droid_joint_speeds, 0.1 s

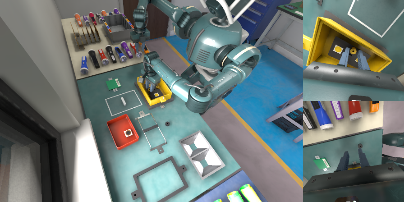R joints 124 64 -114 126 -74 88 149, 351 -253 134, 0 -1 -100, -100 0 0, 29. L joints 90 17 -92 101 89 -88 -78, 402 3 49, 0 0 -100, 30 -95 0, 26. Torso joints 247. Base. Camera 677 506 690, -30 -52 -80, -90 44 5

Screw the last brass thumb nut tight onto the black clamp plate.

[0.00, 0.00, 0.00, 0.00, 0.00, 0.00, 0.00, 0.74, 0.00, 0.00, 0.00, 0.00, 0.00, 0.00, 0.00, 0.76, 0.000, 0.000, 0.000, 0.00]
